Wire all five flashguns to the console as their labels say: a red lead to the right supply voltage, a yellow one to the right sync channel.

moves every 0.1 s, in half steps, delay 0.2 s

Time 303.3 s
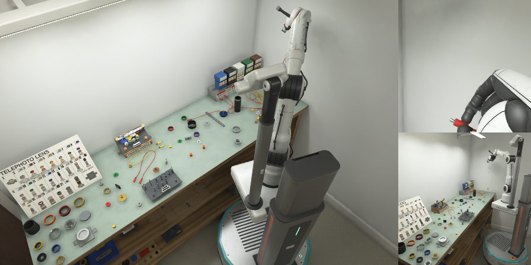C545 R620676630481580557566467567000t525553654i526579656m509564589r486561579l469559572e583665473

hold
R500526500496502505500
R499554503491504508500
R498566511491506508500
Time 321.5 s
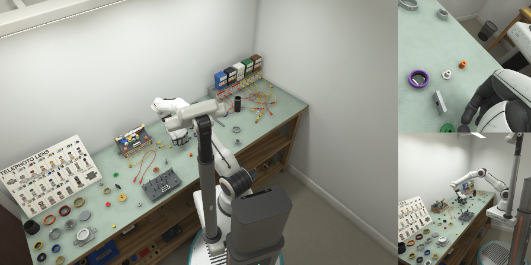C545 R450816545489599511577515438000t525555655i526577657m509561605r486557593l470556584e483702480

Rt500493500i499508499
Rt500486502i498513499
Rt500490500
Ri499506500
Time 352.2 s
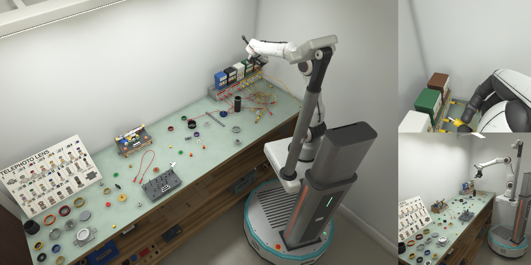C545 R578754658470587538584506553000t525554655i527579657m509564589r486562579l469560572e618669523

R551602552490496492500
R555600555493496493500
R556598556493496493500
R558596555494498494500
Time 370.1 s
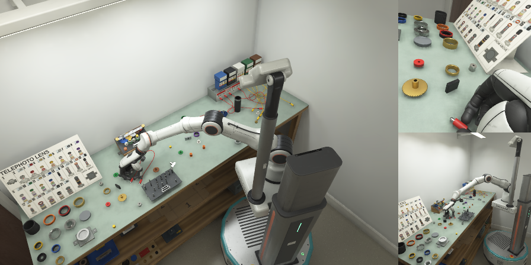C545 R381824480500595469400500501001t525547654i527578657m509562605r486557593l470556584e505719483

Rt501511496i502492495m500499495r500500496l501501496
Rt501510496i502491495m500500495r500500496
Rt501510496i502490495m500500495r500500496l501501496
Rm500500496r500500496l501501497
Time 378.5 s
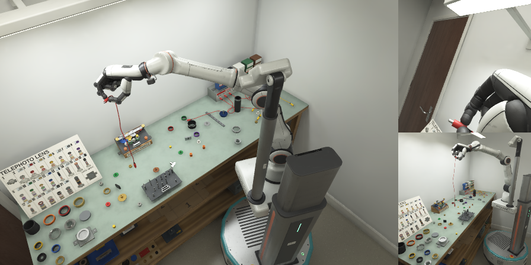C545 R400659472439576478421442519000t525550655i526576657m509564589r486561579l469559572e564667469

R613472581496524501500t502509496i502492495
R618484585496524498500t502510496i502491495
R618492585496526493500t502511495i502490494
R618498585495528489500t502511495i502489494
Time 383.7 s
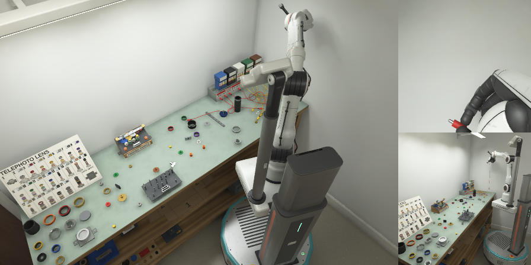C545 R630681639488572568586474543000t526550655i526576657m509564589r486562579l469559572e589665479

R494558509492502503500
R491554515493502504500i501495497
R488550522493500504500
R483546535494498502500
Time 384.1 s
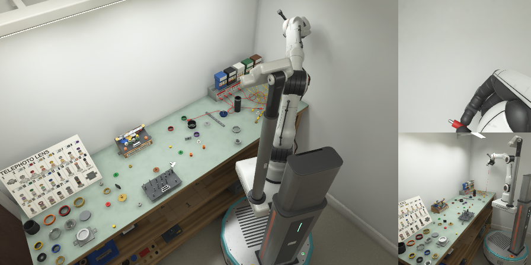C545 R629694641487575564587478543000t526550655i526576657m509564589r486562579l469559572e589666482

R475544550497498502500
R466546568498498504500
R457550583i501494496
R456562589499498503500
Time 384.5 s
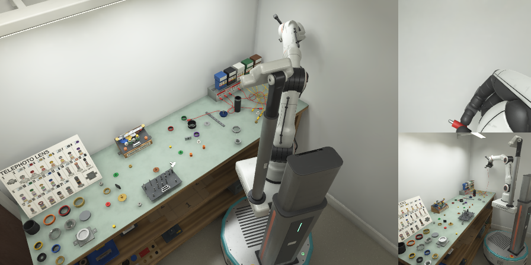C545 R625705650484578561587482545000t526550655i526576657m509564589r486562579l469559572e590669494

R456574586499498503500t500507497i501493496
R463588575498498504500t501508496i502492496
R471600557495500503500t501509496i502491495
R480610539492502503500t501510495i502490494
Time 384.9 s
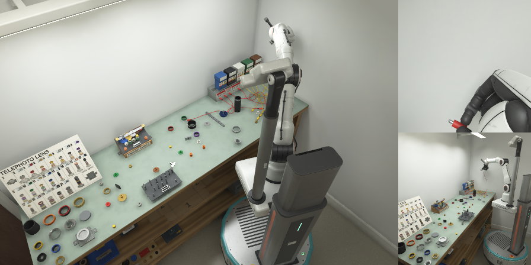C545 R614723672481579558587486547000t526550655i526576657m509564589r486562579l469559572e590678512

R485618529492504503500t501512494i502489493
R489620517491504504500
R486620507489502502500
R473616496488502500500
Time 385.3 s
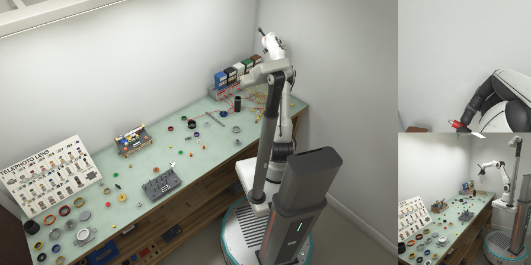C545 R611746679481582553588491546000t526551655i527576657m509564589r486562579l469559572e589687524

R460612486487500502500t500508496i501492495
R447602477487498502500t500509496i501491495
R437596470486496500500t500508496
R424590464486494500500t500507497i501493496
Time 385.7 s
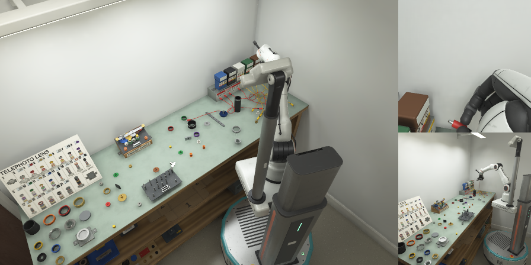C545 R602775676479587544588498547000t526551655i527576657m509564589r486562579l469559572e586692530

R419584460486492500500t500505497i501494497
R415576458487492499500t500506497
R413574454487490499500t500507497i501493497
R415572455487490499500t500506497i501495497
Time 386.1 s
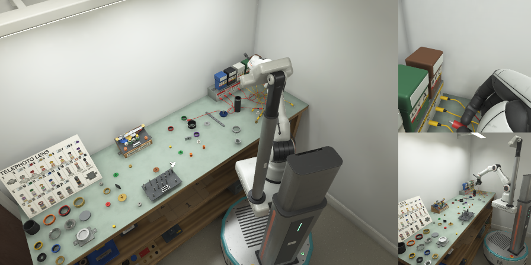C545 R587792669478591535586502551000t525550655i526576657m509564589r486562579l469559572e580694531

R419572457488490500500i501494497
R431564464490490499500t501507497i502493496
R445556471492492498500t501508496i502492495
R468546480t500507497i501493496
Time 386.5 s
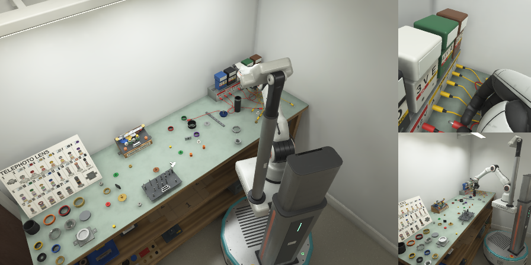C545 R568809660476594525582505557000t525550655i526576657m509564589r486562579l469559572e573697533

R483538489t500506498i500494497
R497520495
R501504497
R502496499t500507497i501493496
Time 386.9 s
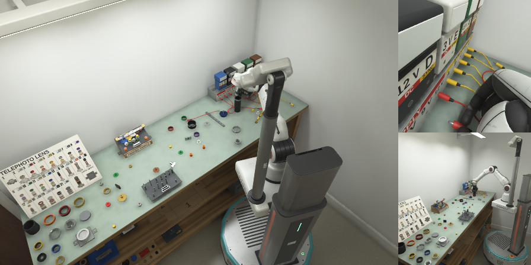C545 R562819656477595522581506558000t525550655i526576657m509564589r486562579l469559572e570700535

Ri501494497
hold
hold
R502496499
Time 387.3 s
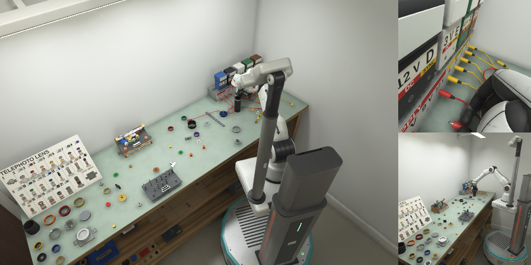C545 R562819656477595522581507558000t524550655i526576657m509564589r486562579l469559572e570700535

hold
R502496499
hold
hold
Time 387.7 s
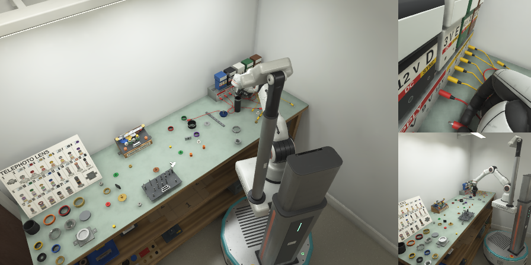C545 R562819656476595522581507558000t524550655i526576657m509564589r486562579l469559572e570700535

hold
R489492517497508499500
R476488533493516497500
R470492531493512497500t501507497i502492496
R476496525t501509496i502491495
R488496518t501510496i502490495
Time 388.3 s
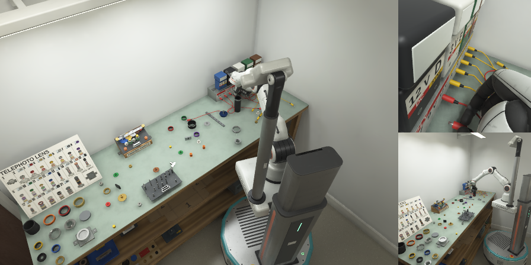C545 R558817661479596520585508552000t524550655i526576658m509564589r486562579l469559572e567706538

R490498511503500501500t501511495i502489494
R492498510t501510496i502490495
R494498506t500506497i500493496
R496498505
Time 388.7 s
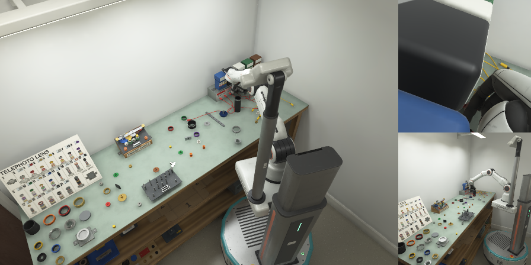C545 R555817665479596521585507552000t525551655i527576658m509564589r486562579l469559572e566710540

R496498505t501507497
R497498502t502509496i502491495
Rt502510495i502490494
Rt502511495i502489494
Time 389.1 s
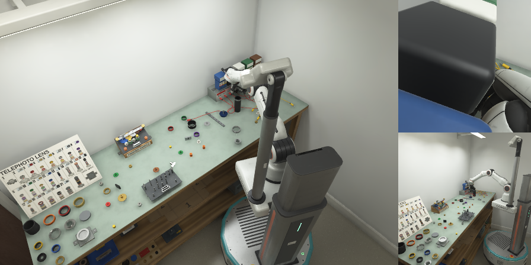C545 R555817666479596521585507551000t524550655i526576658m509564589r486562579l469559572e565711541

Rt502512495i502488493
Rt503515493i503485491r499500500
R497498502t504522488i505479486m500500501l500500501
R495498503t504524488i504477485
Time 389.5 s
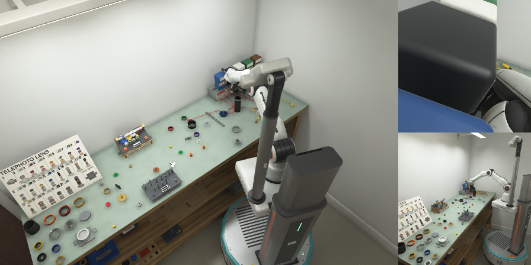C545 R555817666479596521585507551000t524551655i527576658m509564589r486561579l469559572e565711541

R493496504t504523487i503477484
R493496504l501500500
R492496505m500500499
R491496508l501500499
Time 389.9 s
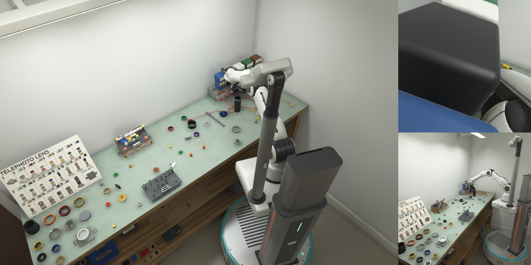C545 R555817667479596521586507551000t523551655i527576658m509564590r485561580l468559573e565712541

R489496509
R489496509
R489496509
hold
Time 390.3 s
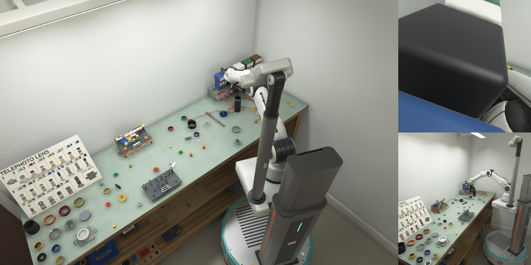C545 R554817668479596521586507551000t522551655i527576658m509564589r485561579l469559572e565713542

hold
R492494505
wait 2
R496494501
R499494496
R500494493t507523487
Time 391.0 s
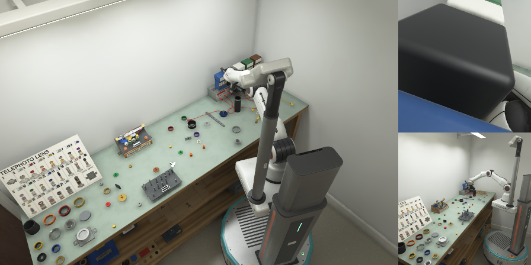C545 R554817668479596521586507551000t522551655i527576658m509564589r485561579l469559572e565713542

Rt505518491i503482489
R498494497t501506497i501493496
Rt499499500i500501500l500500501
R497496499t500498500l500500501
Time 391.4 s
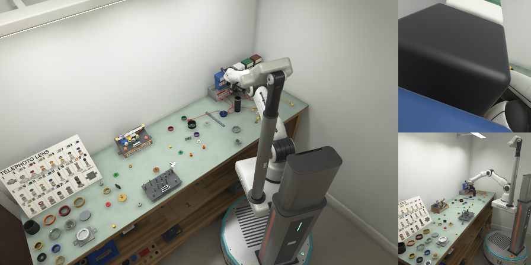C545 R554817668479596521585507551000t523552655i527576658m509564589r485561579l469559572e565712541

R499494498t500497500i500502500l501500500
R508482487t500497500i500502499l501500499
R516464477499498498500t500497500i500503499
R516446463495494496500t500499500i500503499m500499502r500499501l500499501
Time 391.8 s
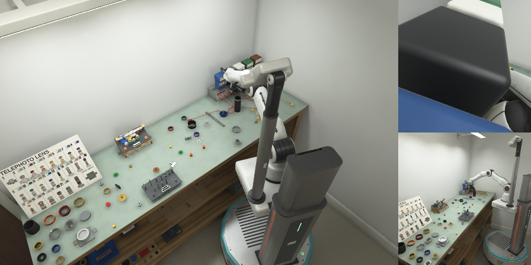C545 R553816667479596521585507552001t523549655i527579659m509564589r485561580l468559572e565711540

R505442449489488495500t501501500i499504500m500499508r501497504l501498505
R478444431483478492500t501499500i498506500m500499508r500499504
R452454419477468491500i499504499m500500509r500498509l501498507
R434462414475462490500m500499507r500499506l501499505
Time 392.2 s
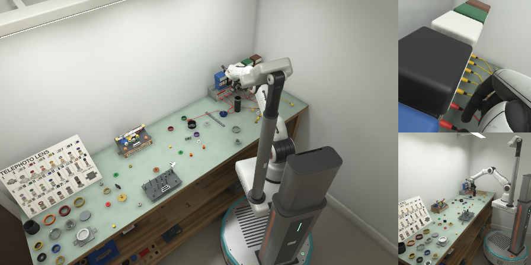C545 R554804656481597513580508559004t523548655i526585658m509563596r486559583l469557576e567698532

R430468415473458491500t501499500m500498505r500500505l500500504
R430470415473454491500t501500500m500500503r500500503l501500502
R430470415474452493500m500501503r500500503l501500502
R430472419474452493500l501500502
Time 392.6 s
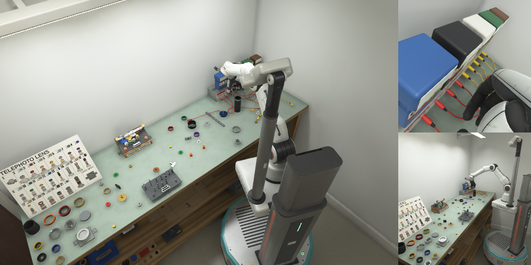C545 R541798639487599493563514576006t524546655i525587657m509561603r486558590l469556582e564689523

R431472421475450495500r500499502l500500502
R429472417474446498500l500499501
R429474417474444498500
R430474419476442499500
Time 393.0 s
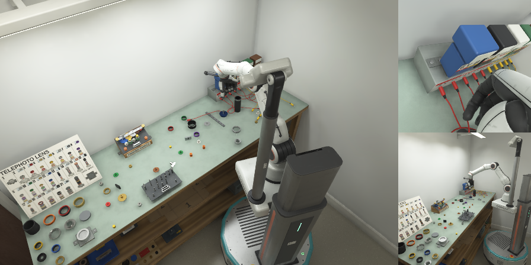C545 R526792620499596473533526591006t524547655i525587657m509562605r486557593l469556584e561685516

R433474420477440501500
R432472418476438504500
R433474420477438505500
R433476420480438506500
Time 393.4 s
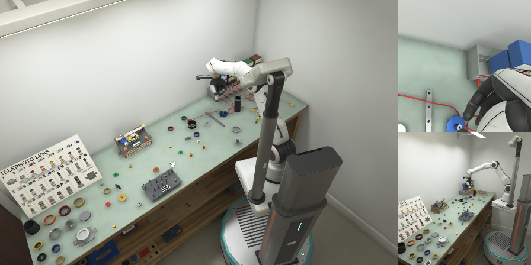C545 R512786602516591461492541591006t524547655i525587657m509562605r486557593l469555584e558683512

R433474417481436508500
R435472416482436509500
R435472416482434512500
R436472417483434514500
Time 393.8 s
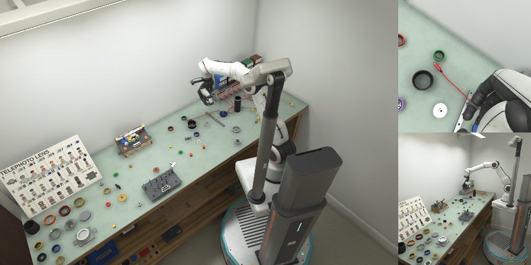C545 R496780583535586461446552566006t524547655i525587657m509562605r486557593l469555584e554681508

R439474418485436514500
R440474415487436516500
R438472414487436520500
R438470414488436522500
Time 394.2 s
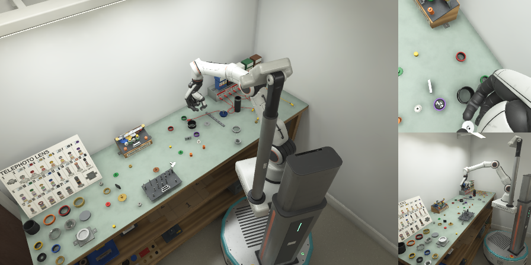C545 R484775568543586471420551532006t524547655i525587657m509562605r486557593l469555584e551681504

R440470415488436522500
R441470414489438524500
R443472413490440525500
R443470413490440525500
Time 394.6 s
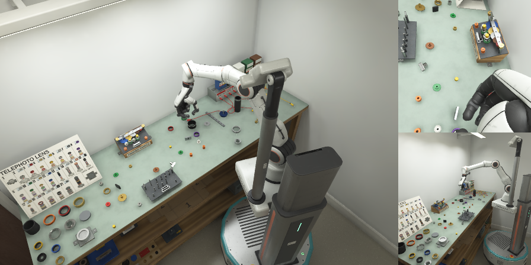C545 R470769551540590486409538485006t524547655i525587657m509562605r486557593l469555584e548680499

R441470414491442527500
R441470414493444529500
R444470415494448528500
R444472415494450528500
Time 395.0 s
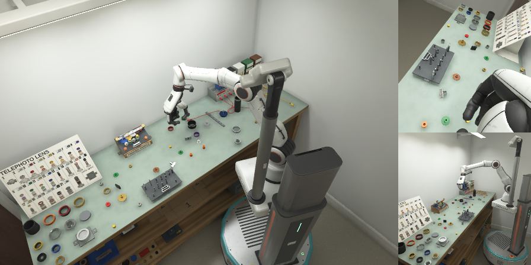C545 R456764533526597497420520444006t524547655i525587657m509562605r486557593l469555584e544680495

R444472415494454528500
R452476426494462523500
R459478438496470519500
R466484453498482511500
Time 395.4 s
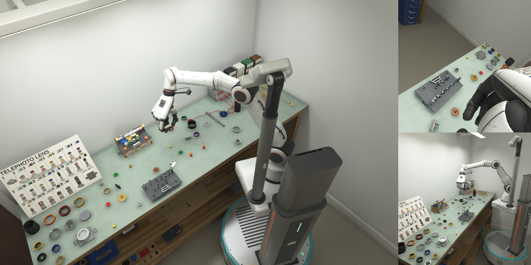C545 R443758515506600501443505418006t524547655i525587657m509562605r486557593l469555584e540681491

R474488464
R486494478
hold
hold
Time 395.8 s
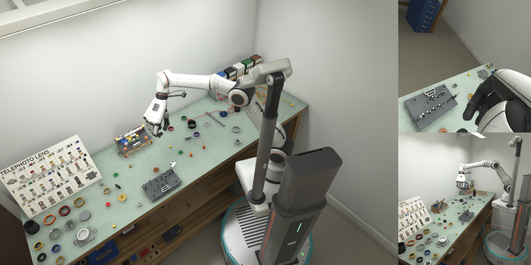C545 R435755506500600501453501412006t524547655i525587657m509562605r486557593l469555584e537682489

hold
hold
hold
R504498499
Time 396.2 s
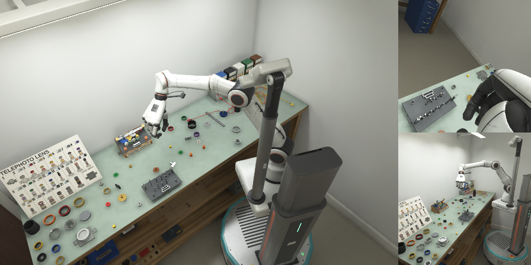C545 R435755505500600500453500412006t524547655i525587657m509562605r486557593l469555584e538682490

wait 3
Rt500499501i499502503
Rt500489511i497514514
Rt499471521i495537521
Rt501452519i496550514
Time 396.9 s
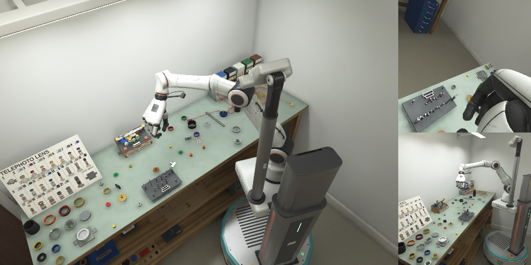C545 R435755505500600500453500412008t524546656i525589660m509562605r486557593l469555584e538682489

Rt500456508i500540503
Rt497470499
Rt497486497i502508498
Ri500503499
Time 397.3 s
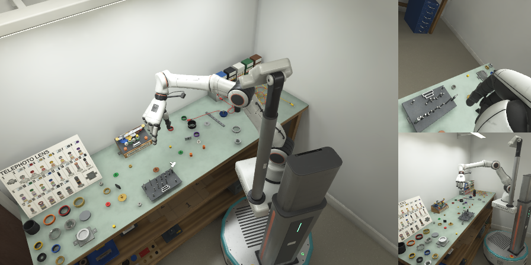C545 R435755506500600500453500412088t524494677i521644677m509562605r486557593l469555584e538682489

hold
hold
Rt500509501i500489502
Rt500515501i500484502
Rt499516501i500483501
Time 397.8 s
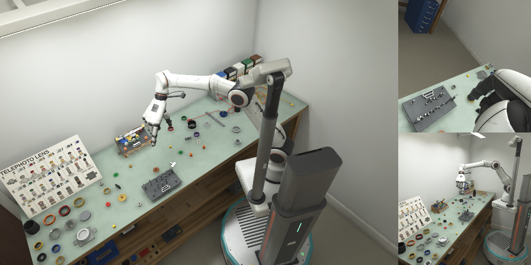C545 R435755506500600500453500412099t522485675i521648676m509562605r486557593l469555584e538682489

Rt499514500i500487500
Rt500514500i500487500
Rt500514500i500487500
Rt500512500i500487500
